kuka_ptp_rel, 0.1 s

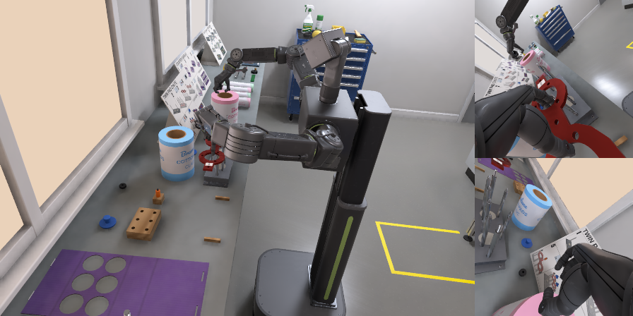R joints -31 108 20 79 138 -57 -56, 503 -481 1046, 0 0 -100, 77 64 0, 20, tips 14 16 91, 14 61 91, 5 36 62, -9 33 56, -18 33 50. L joints 112 38 -113 108 126 -46 -36, 450 36 1034, -1 1 -100, 0 100 1, 64, tips 13 -1 105, 20 -77 106, 6 -77 105, -9 -35 47, -18 -35 43. Torso joints 722. Base. Camera 267 1166 1735, 7 -84 -55, -99 -12 5

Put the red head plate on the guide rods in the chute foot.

R: PTP_REL {A1 -0.01, A2 -0.01, A3 -0.01, A4 0.04, A5 -0.02, A6 0.05, A7 0.01}
R: GRIP(20.4)
L: PTP_REL {A1 -1.01, A2 -5.00, A3 0.85, A4 -4.50, A5 0.42, A6 0.09, A7 0.80}
L: GRIP(48.7)
